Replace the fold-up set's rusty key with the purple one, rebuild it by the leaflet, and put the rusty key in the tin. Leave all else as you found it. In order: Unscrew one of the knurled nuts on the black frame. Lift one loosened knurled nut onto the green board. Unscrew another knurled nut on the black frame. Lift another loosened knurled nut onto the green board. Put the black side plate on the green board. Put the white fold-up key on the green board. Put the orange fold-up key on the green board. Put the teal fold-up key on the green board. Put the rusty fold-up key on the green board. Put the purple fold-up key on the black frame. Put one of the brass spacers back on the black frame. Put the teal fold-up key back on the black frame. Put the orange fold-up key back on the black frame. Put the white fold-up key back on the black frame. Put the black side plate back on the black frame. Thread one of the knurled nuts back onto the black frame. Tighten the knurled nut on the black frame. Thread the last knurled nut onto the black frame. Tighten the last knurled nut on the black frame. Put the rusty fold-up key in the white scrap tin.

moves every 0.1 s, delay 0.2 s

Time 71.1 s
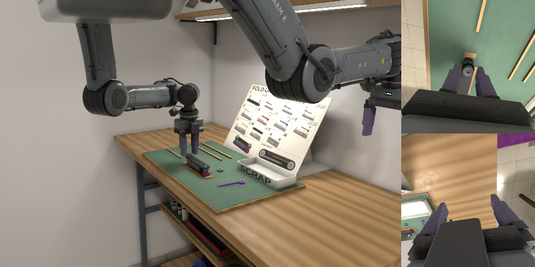C516 R613561449500600500551500414094e540514397 L487600532500600500594500534035e433538473

L500500501500554500500e500500499
L500500500500554500500e500500500
L500500500500551500500e500500500
L500500500500532500500
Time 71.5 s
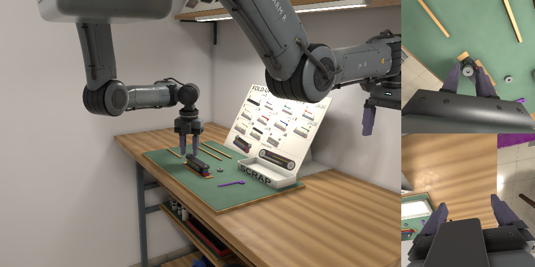C516 R613561449500600500551500414094e540514397 L487600532500600500589500454035e433538473

hold
hold
L500500500500500500482
hold
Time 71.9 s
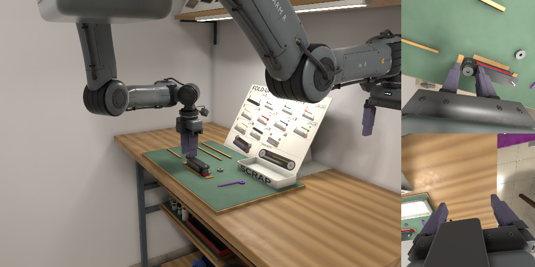C516 R613561449500600500551500414094e540514397 L487600532500600500564500424035e433538473

hold
hold
hold
hold
hold
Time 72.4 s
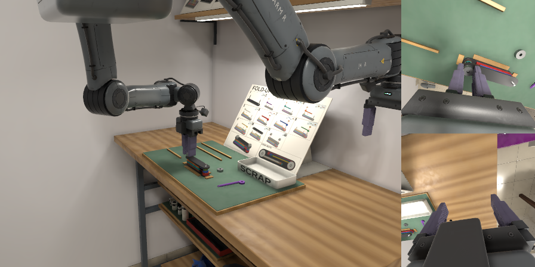C516 R613561449500600500551500414094e540514397 L487600532500600500564500424021e433538473

hold
L500500500500476500500
L500500500500453500500
L500500500500446500500
L500500500500446500500
L500500500500446500500
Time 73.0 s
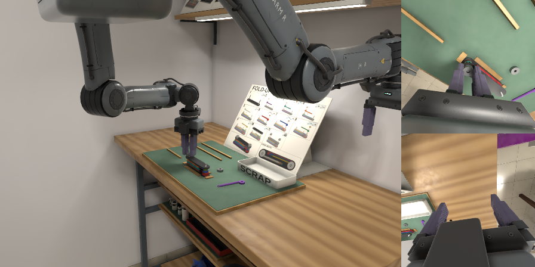C516 R613561449500600500551500414094e540514397 L487600532500600499598500480021e432538470

L500500500501446500500
L500500500500446500500
L500500500500446500500
L500500500500446500500
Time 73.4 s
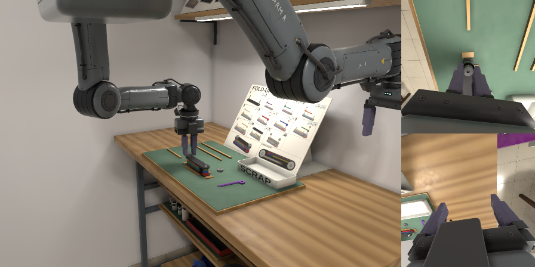C516 R613561449500600500551500414094e540514397 L487600532500600500581500559021e429538466

L500500500500446500500
L500500500500446500500
L500500500500446500500
L500500499500446500500
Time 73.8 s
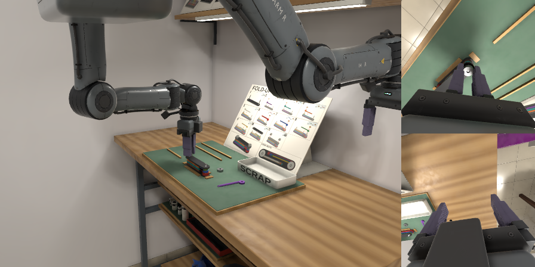C516 R613561449500600500551500414094e540514397 L487600532500600500520500598021e427538465

L500500499500446500500
L500500500500446500500
L500500500500446500500
L500500499500446500500
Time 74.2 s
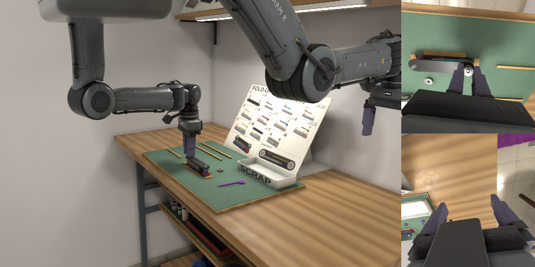C516 R613561449500600500551500414094e540514397 L487600532500600500441500581021e426538466

L500500499500446500500
L500500499499446500500
L500500499499446500500
L500500499500446500500
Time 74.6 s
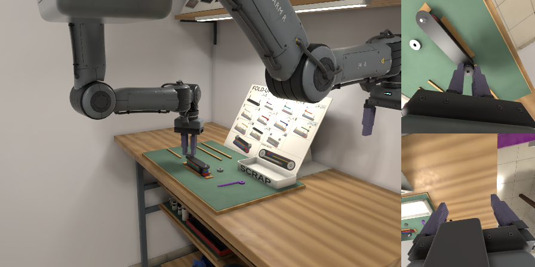C516 R613561449500600500551500414094e540514397 L487600532500600500401500510021e427538467

L500500499500446500500
L500500499500446500500
L500500500500446500500e512499511
L500500500500446500500
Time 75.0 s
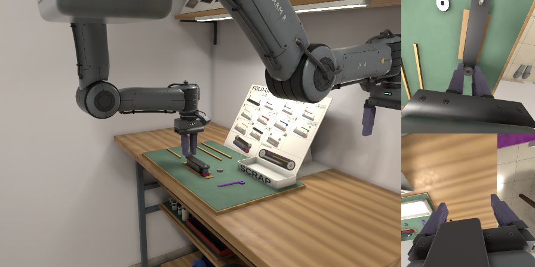C516 R613561449500600500551500414094e540514397 L487600532500600500426500433021e430538471

L500500500500446500500e505500505
L500500500500446500500e500500502
L500500500500446500500e500500500
L501500500500446500500e500500499
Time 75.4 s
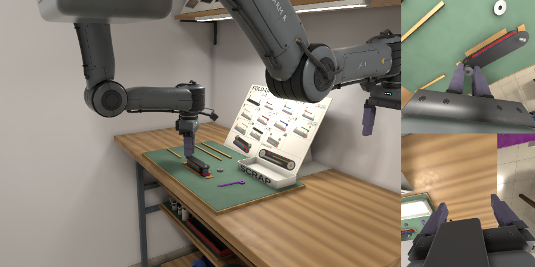C516 R613561449500600500551500414094e540514397 L487600532500600500500500400021e433538473

L500500500500446500500e498500499
L500499500500446500500e500500500
L500499499500449500500e500500500
L500500500500469500500
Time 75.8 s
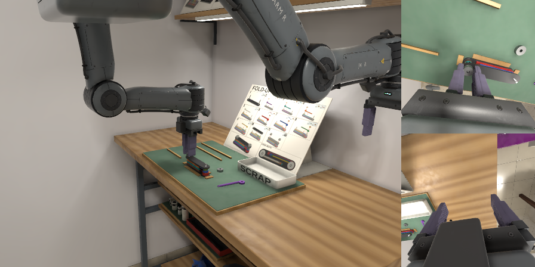C516 R613561449500600500551500414094e540514397 L487600532500600500574500432021e433538473

L500501500500489500500
L500500500
hold
hold
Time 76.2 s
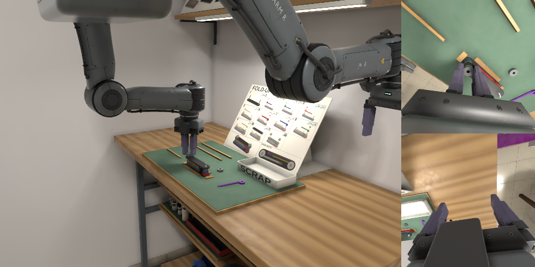C516 R613561449500600500551500414094e540514397 L487600532500600500590500456021e433538473

hold
L500498500
L500496500
L500494500
L500492500
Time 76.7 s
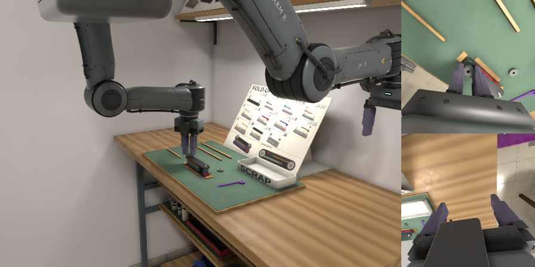C516 R613561449500600500551500414094e540514397 L487599532500600500590500456021e432538474

hold
L500498500
hold
hold
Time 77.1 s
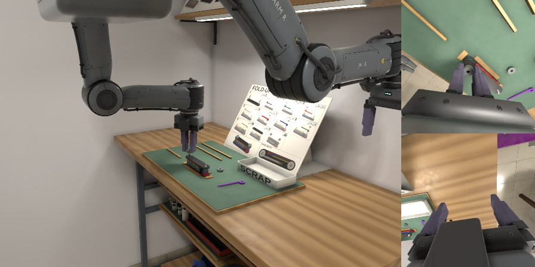C516 R613561449500600500551500414094e540514397 L487597532500600500590500456021e430538477

L504495500500513500500
L508491499500528500500
L511493499500538500500
L513498499500544500500
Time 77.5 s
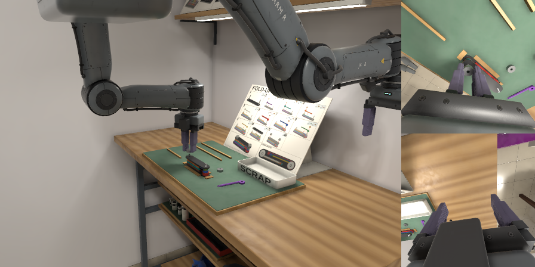C516 R613561449500600500551500414094e540514397 L488596532500600500582500443021e428538479

L514501498500546499500
L514503498500547499500
L514504498500547499500
L514504498500547500500
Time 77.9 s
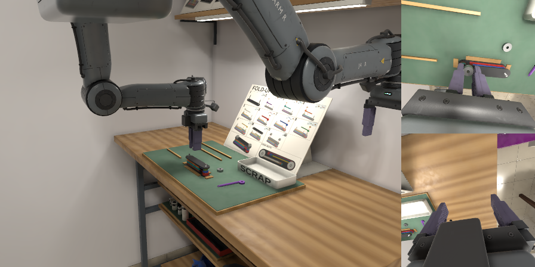C516 R613561449500600500551500414094e540514397 L495595531500600500520500402021e430538476

L513505498500547500500
L513505499500547499500
L514506498500547499500
L514507497500547500500
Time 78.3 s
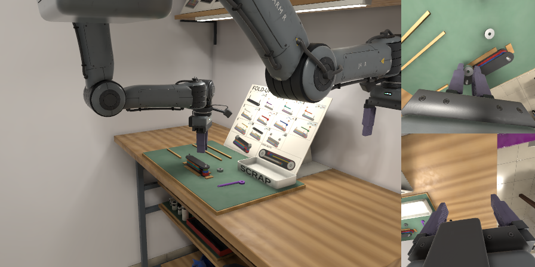C516 R613561449500600500551500414094e540514397 L500597530500600500458500409021e433538473

L513509498500547500500
L513512499500544500500
L508519499500527500500
L503523499500510499500
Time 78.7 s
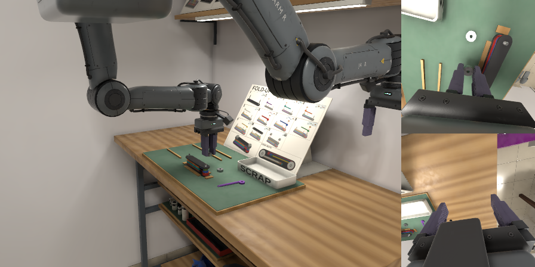C516 R613561449500600500551500414094e540514397 L506601529500600500408500460021e436538474

L500518499
L500509500500500500500
L500503501
hold
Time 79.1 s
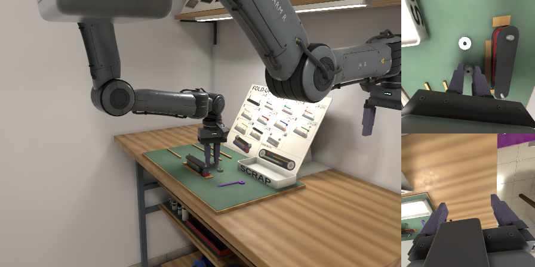C516 R613561449500600500551500414094e540514397 L507609529500600500403500477021e438538473

hold
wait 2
L500500500500500500514
hold
hold
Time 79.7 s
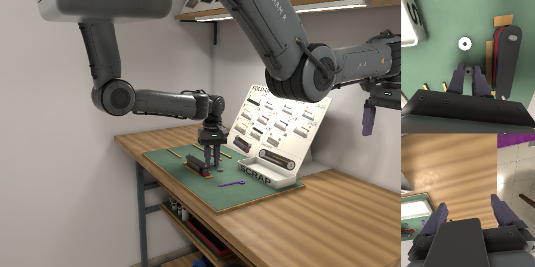C516 R613561449500600500551500414094e540514397 L507609529500600500403500476021e438538473

hold
hold
hold
hold
hold
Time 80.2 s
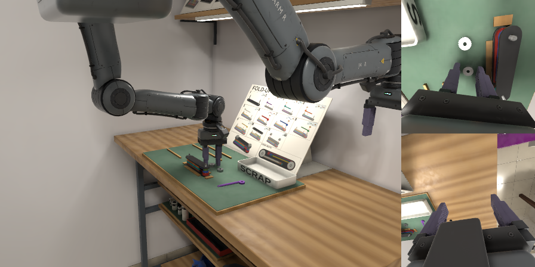C516 R613561449500600500551500414094e540514397 L507609529500600500403500476035e438538473

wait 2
L500487500
L499475500500503500500
L497476499500520500500
L494484496500538500506
L492491494500548500500
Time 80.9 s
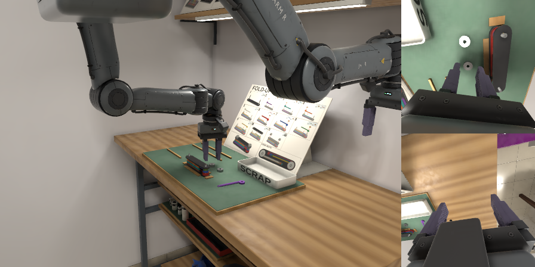C516 R613561449500600500551500414094e540514397 L507601529500600500401500490035e436538473

L491495494500551500500
L492497494499552501500
L492498494499552501500
L492498494500552500500
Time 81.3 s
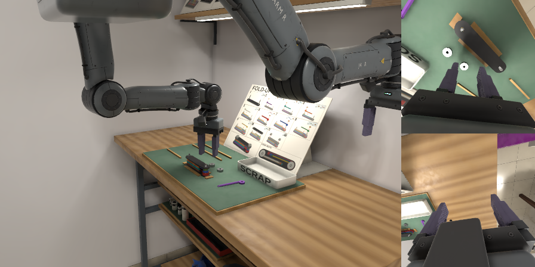C516 R613561449500600500551500414094e540514397 L503598526500600500421500562041e432538471

L491499494500552500500
L491499494500552500500
L492498494499551500500
L492499494499551500500e508500496
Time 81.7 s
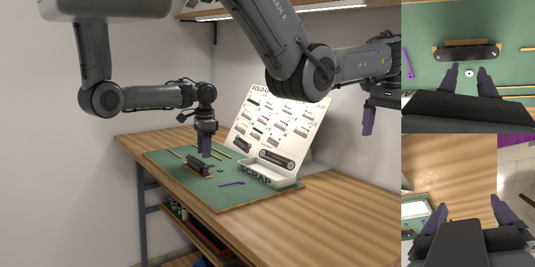C516 R613561449500600500551500414094e540514397 L499598524500600501490499600041e431538468

L493499494500552500500e509500497
L492499494500552500500
L492499494500549500500
L495500496500534500500
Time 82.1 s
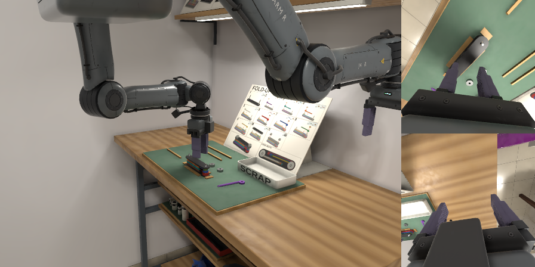C516 R613561449500600500551500414094e540514397 L496597521500600500564500577041e434538466

L497500499500516501500
L499500500500506501500
hold
hold
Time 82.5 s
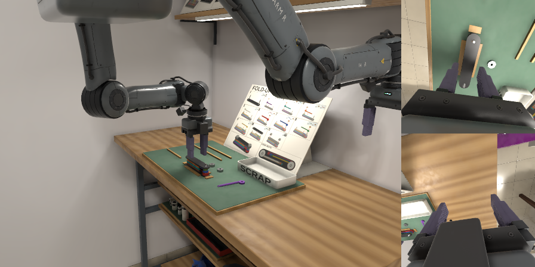C516 R613561449500600500551500414094e540514397 L494597520500600500586500551041e435538465

hold
L500505501
L500510500
L499511500
L499509500
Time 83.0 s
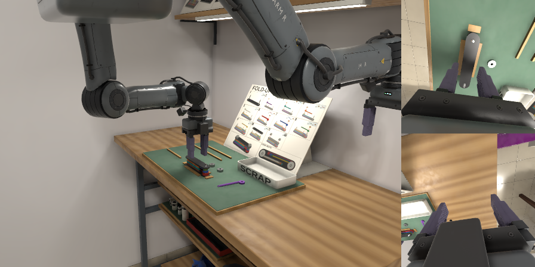C516 R614561449500600500551500414094e540514397 L494599520500600500586500551041e433538468

L500507500
L500506500
hold
hold
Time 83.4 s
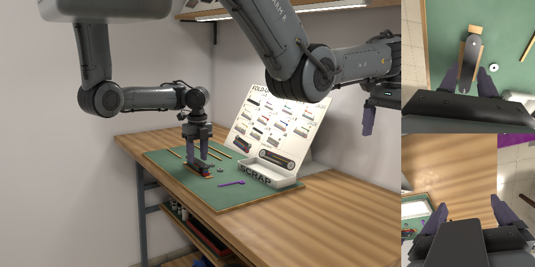C516 R613561449500600500551500414094e540514397 L494602520500600500586500551041e429538472

hold
L500500500500500500482
hold
hold
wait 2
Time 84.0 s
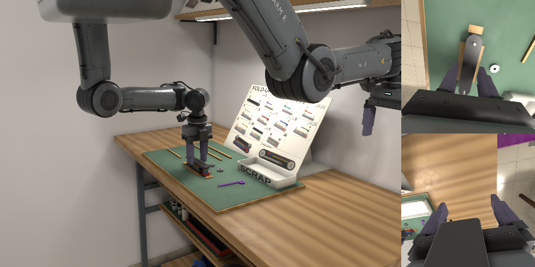C516 R613561449500600500551500414094e540514397 L494603520500600500586500551041e429538472

hold
hold
hold
hold
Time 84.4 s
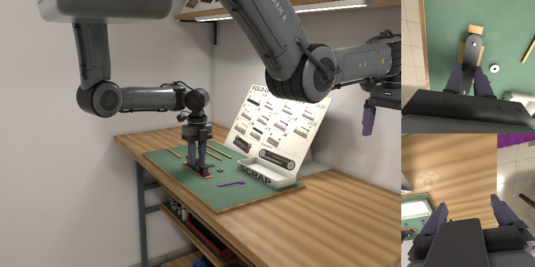C516 R613561449500600500551500414094e540514397 L494603520500600500586500551027e429538472

hold
L500496500
L501492500
L501488500
L500485500
L500489500
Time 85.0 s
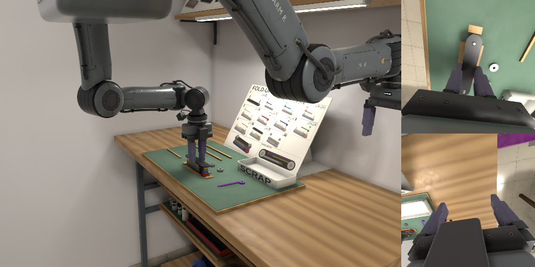C516 R613561449500600500551500414094e540514397 L494600520500600500586500551027e432538469

hold
L500500501500500500500
hold
L499500498
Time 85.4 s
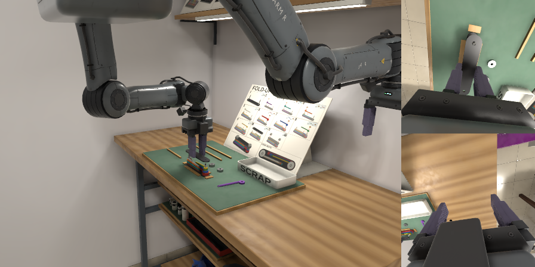C516 R613561449500600500551500414094e540514397 L494597520500600500586500551027e435538466

L496498489
L493498478
L490499467
L488501463e471498478
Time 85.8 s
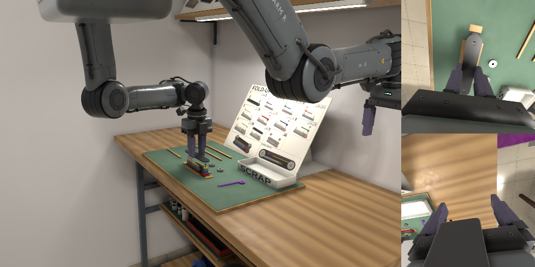C516 R613561449500600500551500414094e540514397 L493597517500600500586500551027e433538461

L489512467e460498498
L492523476e457498522
L495527488e466498535
L498526496
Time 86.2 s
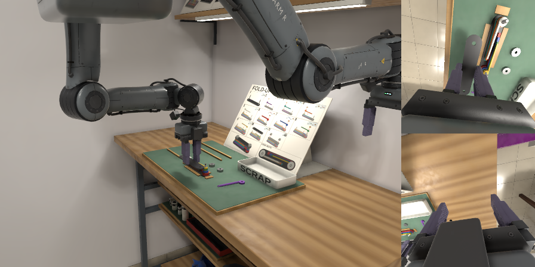C516 R613561449500600500551500414094e540514397 L488602501500600501586500551027e417537461

L500519500
L500510501
hold
L500501501
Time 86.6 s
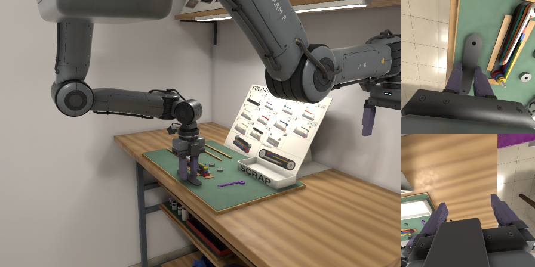C516 R613561449500600500551500414094e540514397 L488610500500600500586500551027e411536473

hold
hold
L500500500500500500513
hold
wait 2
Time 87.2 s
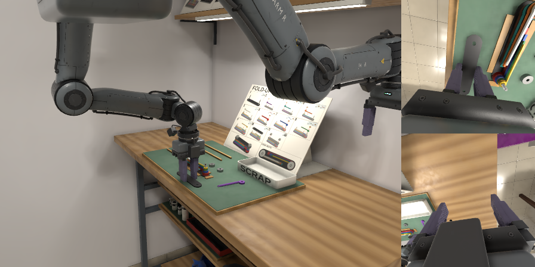C516 R613561449500600500551500414094e540514397 L488610500500600500586500551027e410536473

hold
hold
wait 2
L501489500
L501477501
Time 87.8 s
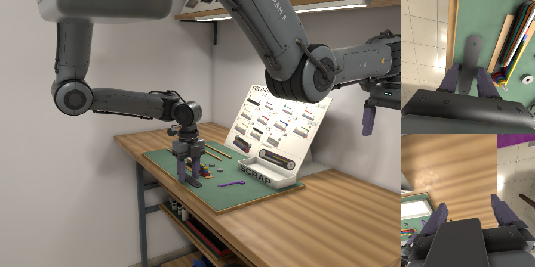C516 R613561449500600500551500414094e540514397 L488610500500600500586500551040e410536473

L501471506
L500471514500500500486
L499480529
L498492542
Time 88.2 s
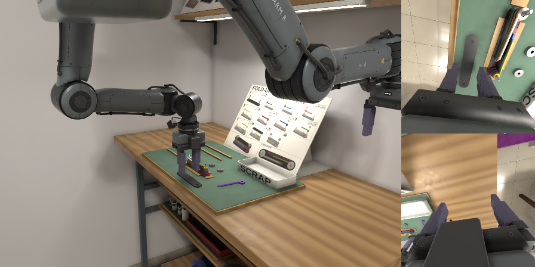C516 R613561449500600500551500414094e540514397 L488600502501600500586500551040e422537457

L498498549
L499499547
L499500540
L499501532
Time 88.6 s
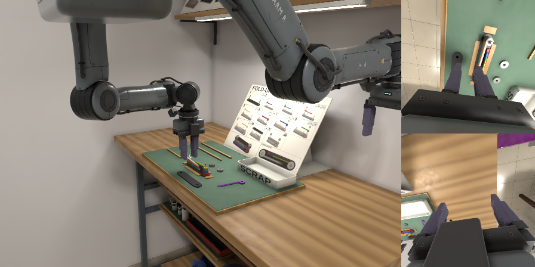C516 R613561449500600500551500414094e540514397 L487597520500600500586500551026e434538462

L499501519
L500500508
L500500502
hold
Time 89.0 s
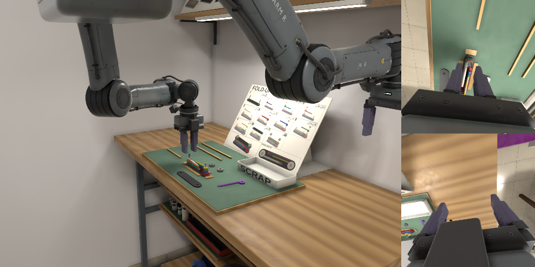C516 R613561449500600500551500414094e540514397 L487597532500600500586500551026e437538469

hold
hold
L501506500
L500512500
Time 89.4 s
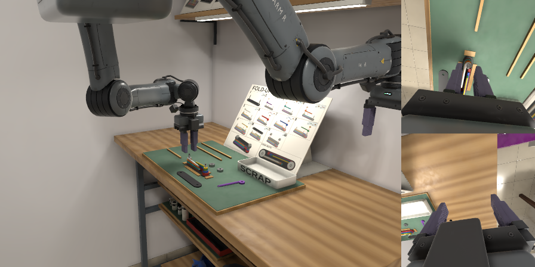C516 R613561449500600500551500414094e540514397 L487597532500600500586500551026e437538469

L499513500
L500510500
L500508500
L500506500
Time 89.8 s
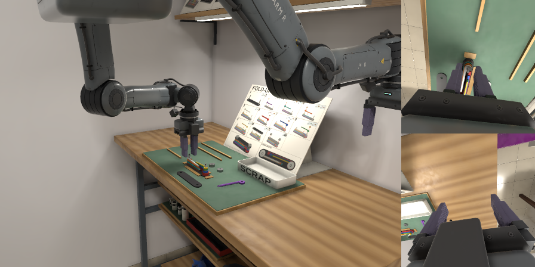C516 R613561449500600500551500414094e540514397 L487602532500600500586500551026e431538474

L500503500
L500501500
hold
L500500500500500500484
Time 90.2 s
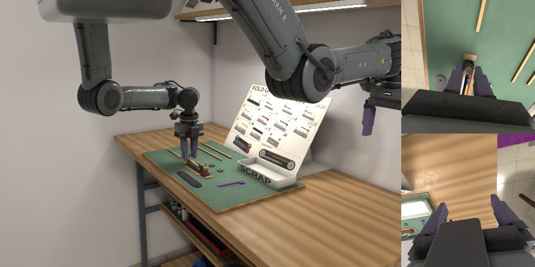C516 R613561449500600500551500414094e540514397 L487604532500600500586500551026e429538475

hold
hold
hold
hold
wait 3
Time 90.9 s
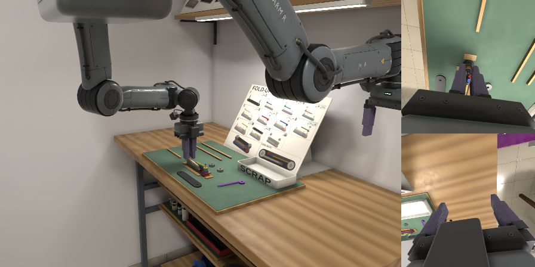C516 R613561449500600500551500414094e540514397 L487604532500600500586500551014e429538475

L500496500
L500491500
L501485500
L501483500
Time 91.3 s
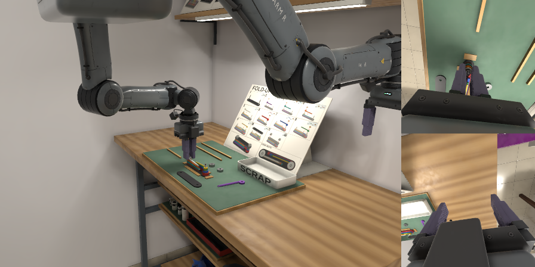C516 R613561449500600500551500414094e540514397 L487603532500600500586500551014e431538474

L500489500
hold
hold
hold
